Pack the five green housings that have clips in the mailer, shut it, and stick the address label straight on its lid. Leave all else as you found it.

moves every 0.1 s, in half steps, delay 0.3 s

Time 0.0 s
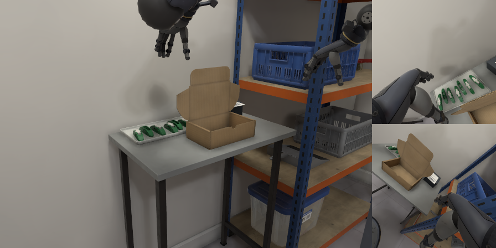C519 R613546488500600500436500576096t515488623i521606624m504606625r487607622l472604602e686490415 L490528502500600500564500424096t515512623i521394624m504394625r487393622l472396602e486494406

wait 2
Li501500500r500511501l500502501
Li502500500m501500500r500542494l502524507
Lm502500500r502564467l506554496
Lr503553448l507562468
Li501500500r502524454l504539454
Lr501504475l502513462
Ll500499484
Lr500500497l501500495
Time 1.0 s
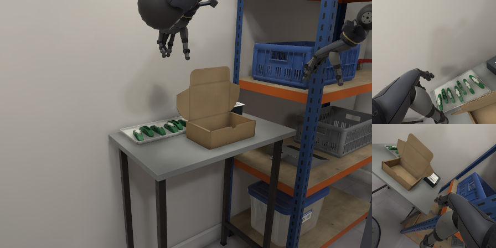C519 R613546488500600500436500576096t515488623i521606624m504606625r487607622l472604602e686490415 L490528502500600500564500424096t515512623i523394624m506394625r489456593l477449599e486494406

Lr500500498
Ri501500500r500489501l500498501 Ll500500498
Ri502500500m501500500r500458494l502476507
Rm502500500r502436467l506446496 Ll500500499
Rm502500500r503448447l507438468
Ri501500500r502476454l504461454
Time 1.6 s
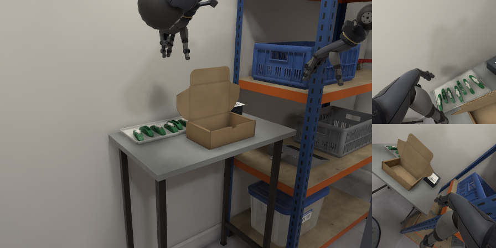C519 R613546488500600500436500576096t515488623i521606624m504606625r487605622l472604602e686490415 L490528502500600500564500424096t515512623i524395624m506394625r490460567l479461561e486494406

Rr501496475l502487462
Rr500500493l500501484
Rt500501500i500499500m500499500r500500496l501500495 Lt500499500i500501500m500501500
R491498498500498500500t500509501i500488501m500491500l501500497 L493506495500510498500t500491501i500512501m500509500
R476494495502494502500t500511501i500485501m500488500r500500499 L481516486501524496500t500489501i500515501m500512500
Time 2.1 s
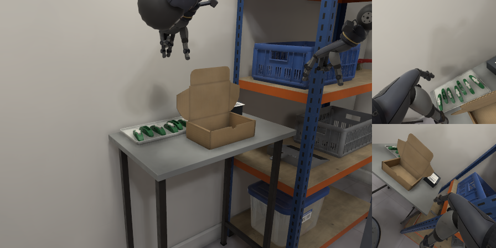C519 R613546488500600500436500576096t515488623i524605624m506606625r490540570l478539566e686490415 L490528502500600500564500424096t515512623i524395624m506394625r490460566l478461560e486494406

R458492492502488502500t500515501i500487500m500488500l500500499 L469528478501540494500t500485501i500513500m500512500
R443488489502484502500t500512500i500489500m500488500 L460536471500554492500t500488500i500511500m500512500
R434486489503482504500t500513500i500488500m500488500 L460544471500560492500t500487500i500512500m500512500
R430488488503482504500t500514500i500487500m500488500 L464550475502562489500t500486500i500513500m500512500
R428488488503480504500t500513500i500488500m500488500 L471554479502562489500t500487500i500512500m500512500
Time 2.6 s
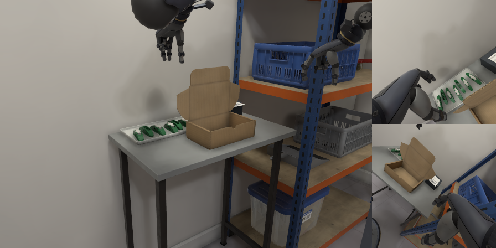C519 R608546487499600501432499573079t515499624i524591625m506595625r490540566l479539560e685492416 L487531499502600500551499414079t515501624i524409625m506405625r490460566l478461560e483494399

R428486488503480505500t500511500i500488500m500488500 L476554482502562491500t500489500i500512500m500512500
R434486487503482505500t500509500i500495500m500488500 L481558487502560491500t500491500i500505500m500512500
R442488487503484504500t500503500i500495500m500495500 L486560491500560492500t500496500i500505500m500505500
R453490491502486502500t500502500m500495500 L493552493500552492500t500498500m500505500
R466492495502490502500t500499500i500499500m500499500 L497540496503540493500t500501500i500501500m500501500
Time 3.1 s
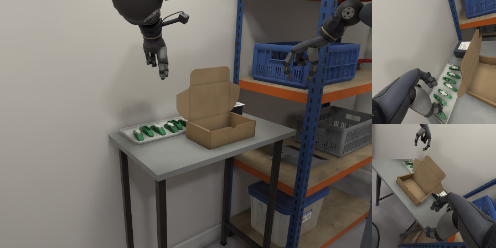C519 R589542483496600504420494560042t515518624i524573625m506577625r490540566l479539560e678503424 L479544493510599497496497400042t515482624i524427625m506423625r490460566l478461560e477490391

R481496496t501509498i500496499m500494498r500500499l500500499 L500524498502524498500t500492498i500504499m500506498r500499499l501500499
R493498497500498502500t500503500i500499500m500499500r500501500l501500500 L502510498500510500500t500497500i500501500m501501500r500499500l501500500
Rt500509498i500495499m500496499r500500499l501500499 Lt500492498i500504499m500504499r500500499l500500499
Rt499497501i500501501m500501501r500500501l501500500 Lt500503501i500499501m500499501r500500501l500500501
Rt500498500i500502500m500501500 Lt500502500i500498500m500498500
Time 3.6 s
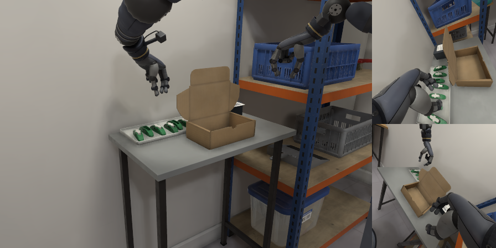C519 R578540480494600505415492551030t515523624i524568625m506569625r490540566l478539560e671509428 L477557491514599493457500410030t515477624i524432625m506432625r490460566l479461560e481491401

Rt500496501 Lt500503501 B502500495
B505500482
L501500504 B510500464
L503500505 B515499448
L504500507500502500500 B519499437
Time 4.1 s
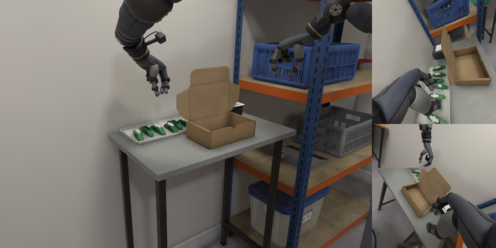C519 R578539480493600505415491551027t515526624i524568625m506568625r490540566l479539559e671509428 L477557491514599493456500410028t515474624i524432625m506432625r490460567l479461560e481491402

R501502506 B520499434
B519499436
B517499443
B513499455
B509500471
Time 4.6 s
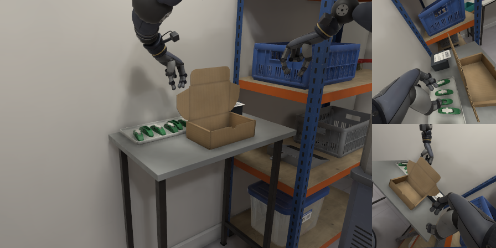C519 R590539489494600507426491567028t515525624i524568625m506568625r490540566l479539559e671509420 L493557519513599490439500421028t515475624i524432625m506431625r490460567l479461560e480491431

R499498496 L497498495
R497498496 L495500495
hold
hold
L502498502500498500500
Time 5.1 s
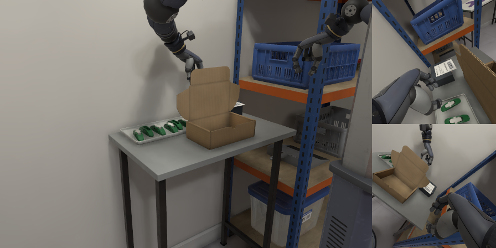C519 R600540494495600507436491577028t515525624i524568625m506568625r490540566l479539559e670509414 L508557538511599488428500431028t515474624i524431625m506431625r490460567l479461560e482491452

hold
hold
L498500498
hold
hold
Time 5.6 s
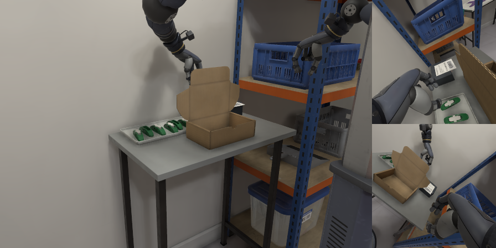C519 R599539494495600507436491576028t515525624i524568625m506568625r490540566l479539559e670509414 L507557537511599489429500430028t515474624i524431625m506431625r490460567l479461560e482491451

R500502500 L500502500
R500510500e500510500 L500510500e500510500
R500524500e500526500 L502524500e500526500
R500540500e500538500 L500540500e500538500
R500550500e502542498 L500550500e505544503
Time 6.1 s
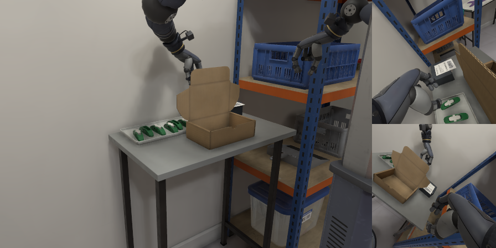C519 R599539493495600507436491576028t515525624i524568625m506568625r490540566l479539559e670509414 L507557536511599489429500430028t515474624i524431625m506431625r490460567l479461560e482491451

R500552500e502540498 L500552502e505546503
R500544500e500542500 L500544500e502544502
R502540500e500542500 L500538500e500540500
R500540500e500542500 L500540500e500540500
R500540500e500542500 L500540500e500540500
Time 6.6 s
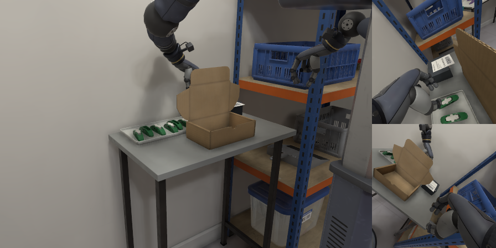C519 R599550494495600507436491576028t515525624i524568625m506568625r490540566l479539559e670518414 L507568536511599489429500430028t515474624i524431625m506431625r490460567l479461560e483501451

R500534500e500542502 L500536500e498540498
R500522500e498538502 L500522500e493532497
Re498520502 L500508500
hold
hold
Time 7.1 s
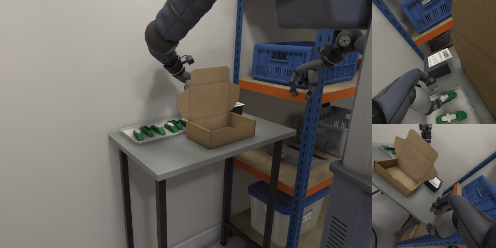C519 R599560494495600507436491576028t515525624i524568625m506568625r490540566l479539559e670529414 L507578537511599489429500430028t515474624i524431625m506431625r490460567l479461560e483512451

hold
hold
L500524502
L501548504500502500500
L502556502
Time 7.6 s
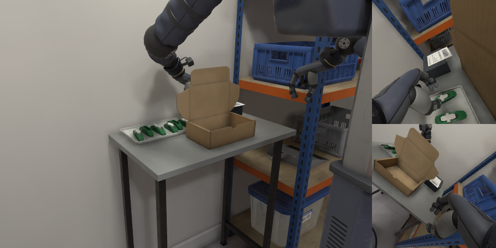C519 R599562494495600507436491576028t515525624i524568625m506568625r490540566l479539559e670532414 L507580536511599489429500430028t515474624i524431625m506431625r490460567l479461560e482514451

L501548504
L498540502
L500530500
L500518498
hold
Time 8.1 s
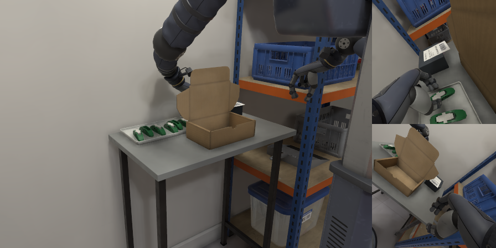C519 R599562494495600507436491576028t515525624i524568625m506568625r490540566l479539559e670532414 L507590537511599488428500430028t515474624i524431625m506431625r490460567l479461560e489516455

hold
hold
Lt500495500i500504500m500504500
hold
Lt500495500i500504500m500504500
Lt500496500i500504500m500504500
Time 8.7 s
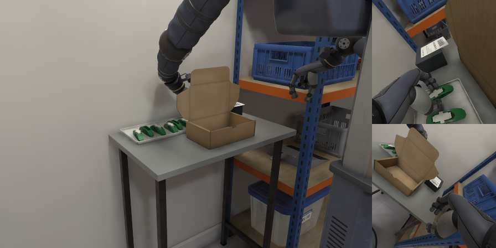C519 R599562494495600507436491576028t515525624i524568625m506568625r490540566l479539559e670532414 L507594537511599489428500430028t515474624i524431625m506431625r490460567l479461560e492516457

Lt500496500i500504500m500504500
Lt500501500i500499500m500499500
Lt500496498i500501499m500501499r500500499l500500499
Lt501491497i499503499m500503498r500500497l500500497
Lt501488497i499505499m500505498l501500497
Lt501490498i499505499r500500497
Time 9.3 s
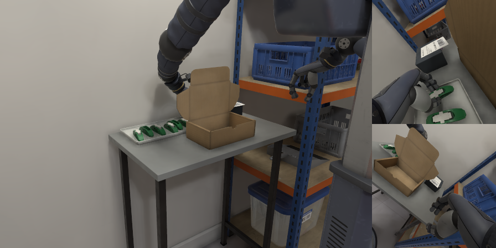C519 R599562494495600507436491576028t515525624i524568625m506568625r490540566l479539559e670532414 L507594537511599489428500430020t515470625i524436625m506436625r490460567l479461560e492516457

L500486500r500500497l501499497
L500462500i499506498m499505498r500500497
L497434496r500500497
L491408485r500500497l500500498
L487390478e429472459
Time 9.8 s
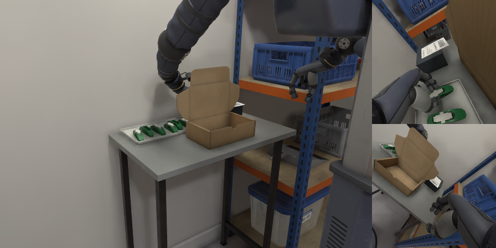C519 R599562494495600507436491576028t515525624i524568625m506568625r490540566l479539559e670532414 L507592537511599489428500430017t515468624i524436625m507436625r490460562l479460556e491516456

L485382475i500505499r500499497l500500498e429464463
L485378475e439460469
L482376473t500490497m500504499l500499498
L484376471
L489378465500502500500r499499499
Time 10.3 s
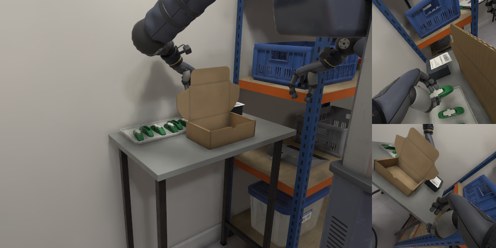C519 R599562493495600507436491576028t515525624i524568625m506568625r490540566l479539559e670532414 L504565533510599489429500430017t515468624i524437625m506436624r490459558l479460553e475511446

L498386451502504502500
L513400432503506504500
L529424413505508503500t501491497m500505498r500499499l500499499
L545450397507512505500e462476432
L555478389507512507500
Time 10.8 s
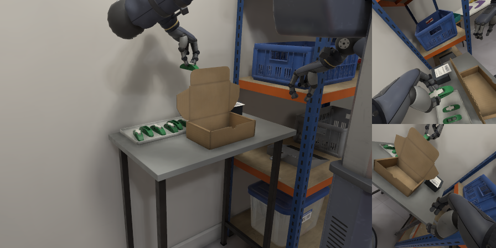C519 R599562494495600507436491576028t515525624i524568625m506568625r490540566l479539559e670532414 L502534522509599490427500431017t515468624i524437625m506436625r490458557l478459551e462500438

L561498388509512506500
L558532401509512506500
L544572426507510507500
L528602458505508503500
L512618489
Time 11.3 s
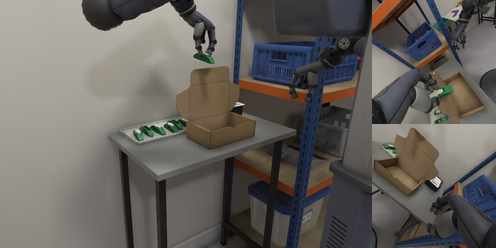C519 R599562493495600507436491576028t515525624i524568625m506568625r490540566l479539559e670532414 L516525495502600498421500439017t515468624i524437625m506436625r490458556l478458551e454495420

L504624507502502502500
L499624515
L498608513502500502500
L500582508
L499550504
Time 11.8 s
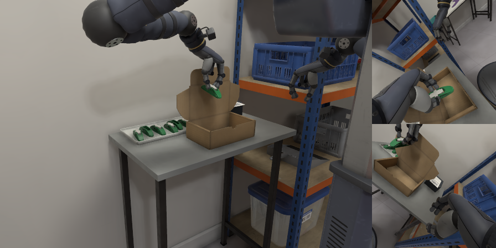C519 R599562494495600507436491576028t515525624i524568625m506568625r490540566l479539559e670532414 L521554488499600501418500443017t515468624i524437625m506436625r490458556l478458551e456503410

L498520502
hold
L500498500502500502500
hold
hold
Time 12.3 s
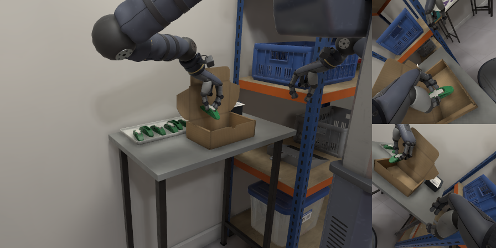C519 R599562494495600507436491576028t515525624i524568625m506568625r490540566l479539559e670532414 L520570490498600502418500442017t515468624i524437625m506436625r490458556l478458551e461510410

L500534500
L500572500
L500594500
L500594502
L502576500
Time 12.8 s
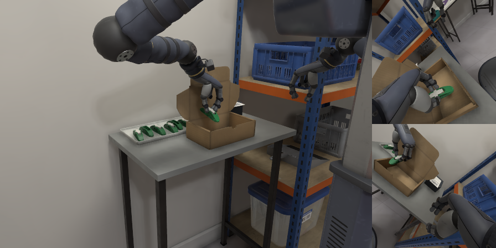C519 R599562493495600507436491576028t515525624i524568625m506568625r490540566l479539559e670532414 L520575490498600503418500442017t515468624i524437625m506436625r490457556l478458551e461511410

L500550500
L500524498500500500500
hold
hold
L500500500t502491497i499505498r500499500
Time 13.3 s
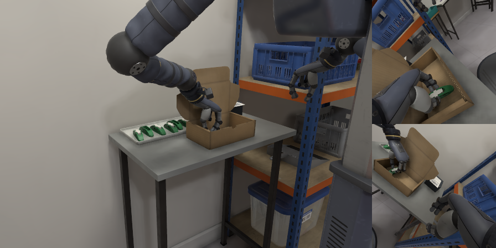C519 R599562494495600507436491576028t515525624i524568625m506568625r490540566l479539559e670532414 L520594490498600503418500442017t515468624i524437625m506436625r490457556l478458551e467518411

Lt502493498i499504499m500504499
Lt501498500i500501500m500501500r499500500
Lt500501500i500499500m500499500r500501500
Lt499502500i500498500m500497500
Lt499503500i500497500m500496500
Lt500502500i500497500m500497500
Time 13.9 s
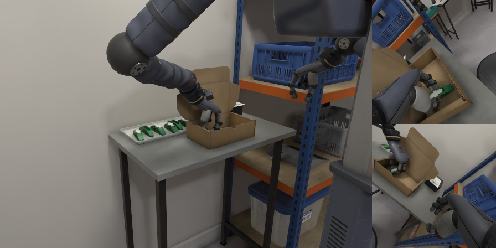C519 R599562494495600507436491576028t515525624i524568625m506568625r490540566l479539559e670532414 L520594490498600503418500442018t515469624i524437625m506436625r490457556l478458551e467519411

Lt500502500m500499500r500501502l500501502
Lt500502500r500501504l500501503
L500494500l501502506
L500468500r500501506l501501503
L498434498r500501505
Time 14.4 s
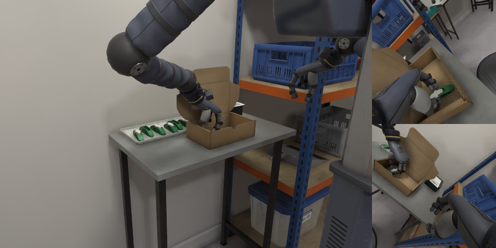C519 R599562494495600507436491576028t515525624i524568625m506568625r490540566l479539559e670532414 L520594490498600503418500442024t515472624i524433625m506432625r490458556l478458551e467519411

L492404489r500501504l500500502
L485388478498500498500
L479382466t501501500r500500502
L471384459497500496500l500500502
L458388462495500497500
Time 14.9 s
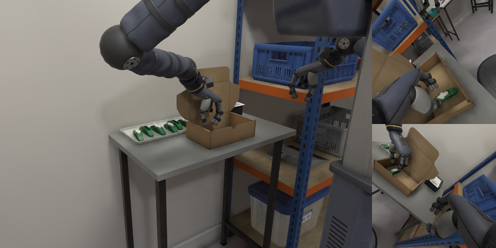C519 R599562494495600507436491576028t515525624i524568625m506568625r490540566l479539559e670532414 L520582489498600503418500442026t514473624i524433625m506433625r490460564l479460556e463514409

L443394471495500497500
L419414492495502497500
L399436514493502497500l501501501
L387464539493502497500
L393492558495502497500
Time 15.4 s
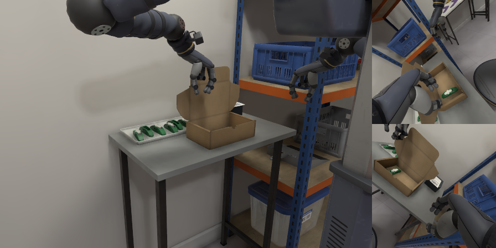C519 R599562493495600507436491576028t515525624i524568625m506568625r490540566l479539559e670532414 L510551480500600501418500442027t515474624i524433625m506433625r490460566l478460559e452494398

L430528577495502497500e511536565
L471560591
L511580594
L534588589
L544590585
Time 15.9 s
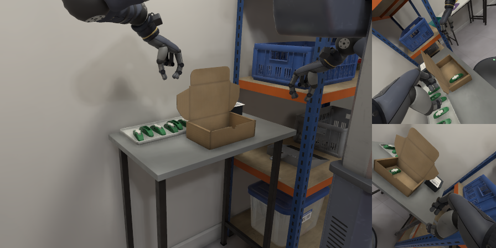C519 R599562493495600507436491576028t515525624i524568625m506568625r490540566l479539559e670532414 L485544490503600496417500444027t515474624i524433625m506433625r490460566l479461560e451492403

L543590583
L541588582
L540586578
L533568565
L526550546
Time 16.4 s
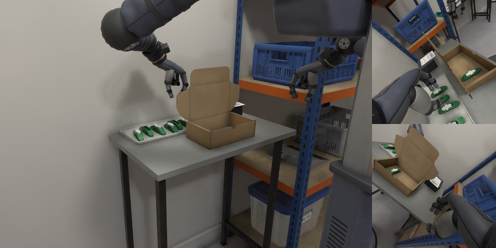C519 R599562493495600507436491576028t515525624i524568625m506568625r490540566l479539559e670532414 L491566514503600495417500444027t515474624i524433625m506433625r490460566l479461560e463507428

L513526524
R500500498
hold
hold
L500522500
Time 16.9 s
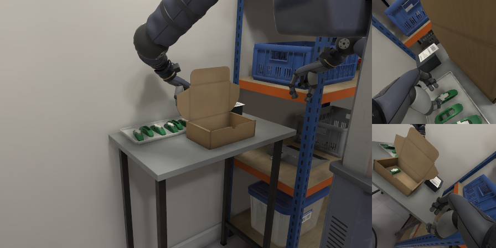C519 R599562494495600507436491576028t515525624i524568625m506568625r490540566l479539559e670532414 L498582529503600495417500444027t515474624i524433625m506433625r490460566l479461560e476514445

L500542502
L502546502
L500538502
L500532500
L500526498
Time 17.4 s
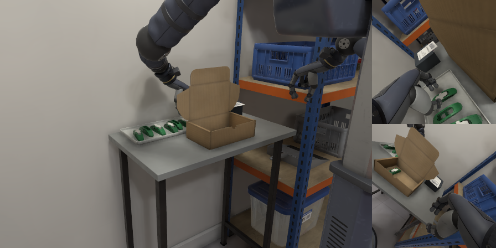C519 R599562493495600507436491576028t515525624i524568625m506568625r490540566l479539559e670532414 L498587529503600495417500444027t515474624i524433625m506433625r490460566l479461560e479515446

L502514500
L500504500
hold
hold
L500500500
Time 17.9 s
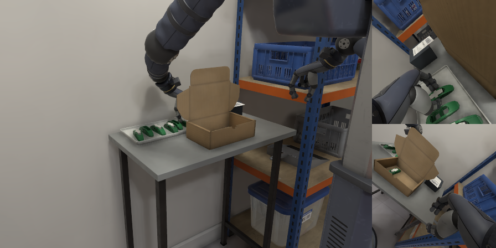C519 R599562494495600507436491576028t515525624i524568625m506568625r490540566l479539559e670532414 L498594529503600495417500444027t515474624i524433625m506433625r490460566l479461560e483517448

Lt500497500i500503500m500504500
Lt500496500i500504500
Li500504500m500505500
Lt500496500i500504500m500505500
Lt500496500i500504500m500505500
Lt500501500i500505500m500499500
Lt500497499i499501500m500501499
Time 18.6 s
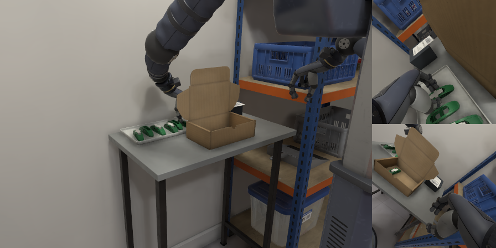C519 R599562494495600507436491576028t515525624i524568625m506568625r490540566l479539559e670532414 L498594529502600496417499444020t515471624i524436625m506436625r490460566l479461560e483517448

Lt500492498i499502499m500503498r500499498l500499498
Lt501486496i499503498m500506497r500500497l501500497
Lt501488497m500505498
L500496500i499505498m500506498r500500497l501500497
L500474500r500500497e480488494
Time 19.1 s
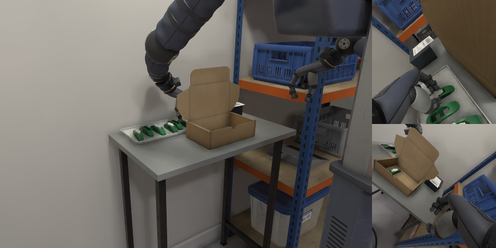C519 R599562494495600507436491576028t515525624i524568625m506568625r490540566l479539559e670532414 L498594529502600496417500444018t515471624i524438626m506438625r490460566l479461559e483517448

L497446496l500500498
L486416482m499506498r500500497l500500498
L476398464
L470388453500500498500r500499497l500499498
L469384449
